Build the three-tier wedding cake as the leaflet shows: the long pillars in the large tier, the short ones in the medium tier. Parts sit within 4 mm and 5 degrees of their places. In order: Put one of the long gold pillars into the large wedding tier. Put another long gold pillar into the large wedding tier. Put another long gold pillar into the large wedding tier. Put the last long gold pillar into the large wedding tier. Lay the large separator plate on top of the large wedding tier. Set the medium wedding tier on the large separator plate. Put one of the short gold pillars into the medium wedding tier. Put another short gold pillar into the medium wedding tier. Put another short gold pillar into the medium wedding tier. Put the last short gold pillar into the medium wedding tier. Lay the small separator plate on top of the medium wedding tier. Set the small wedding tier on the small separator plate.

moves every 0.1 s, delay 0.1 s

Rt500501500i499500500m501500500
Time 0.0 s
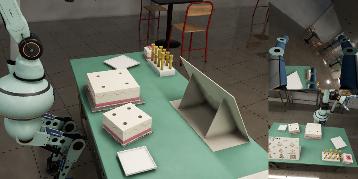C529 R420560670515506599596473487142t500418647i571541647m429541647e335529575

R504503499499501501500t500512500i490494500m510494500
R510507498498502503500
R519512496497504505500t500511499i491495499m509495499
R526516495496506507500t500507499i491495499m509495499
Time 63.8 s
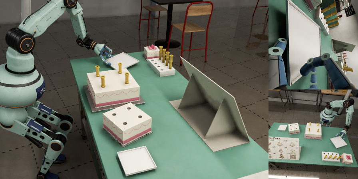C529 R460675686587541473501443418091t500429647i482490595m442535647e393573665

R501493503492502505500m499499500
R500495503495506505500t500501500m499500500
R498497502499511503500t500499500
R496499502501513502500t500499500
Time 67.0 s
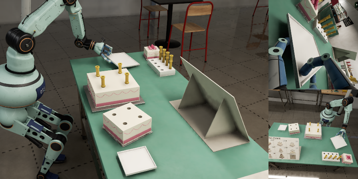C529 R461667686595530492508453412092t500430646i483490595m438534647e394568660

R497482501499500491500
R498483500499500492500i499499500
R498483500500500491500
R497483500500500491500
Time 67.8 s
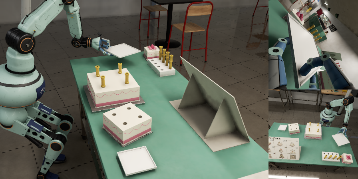C529 R460655686599511492498451413093t500429646i481489595m438533647e392567661

R500500500500500499500
hold
hold
hold
B503498500
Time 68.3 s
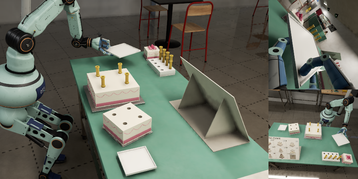C529 R460655686599511492498451413093t500429646i481489595m438533647e392568661

B510492500
B520484500
B529476500
B535471501
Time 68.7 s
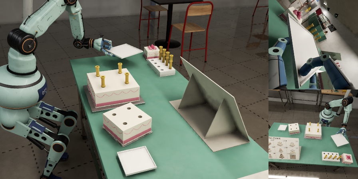C529 R467655680599511492498451413093t500429646i481489595m438533647e399568655

B537469501
B535471500
B531475500
B523482500
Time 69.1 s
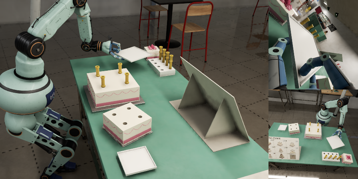C529 R482655667599511492498451413093t500429646i481489595m438533647e414568642

B514489500
R498499501
hold
hold
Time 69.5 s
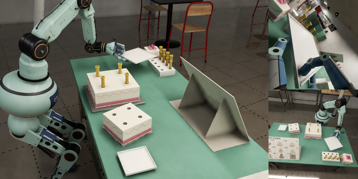C529 R485655665599511492498451413093t500429646i481489595m438533647e417568639

hold
hold
hold
hold
R504493490500495500500
